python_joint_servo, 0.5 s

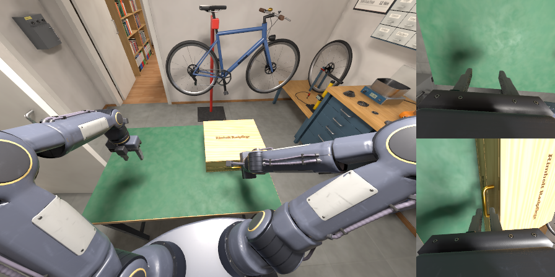R joints 53 13 52 142 -94 31 -6, 365 -255 990, 45 -7 -89, 88 -12 45, 16. L joints -21 24 -24 96 -12 62 -4, 467 239 1073, 0 1 -100, -15 -99 -1, 58. Torso joints 585. Base. Head -12 48. Camera 50 -17 1598, 65 -14 -74, -21 -98 0
right.servo_j([0.923, 0.233, 0.914, 2.477, -1.634, 0.532, -0.097])
right.gripper.move(0.016)
left.servo_j([-0.370, 0.426, -0.424, 1.668, -0.210, 1.082, -0.067])
left.gripper.move(0.058)
torso.move(0.585)
base.move(0.000, 0.000, 0.000)
head.move(-0.207, 0.838)

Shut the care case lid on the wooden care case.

right.servo_j([0.996, 0.055, 0.987, 2.398, -1.017, 0.501, -0.650])
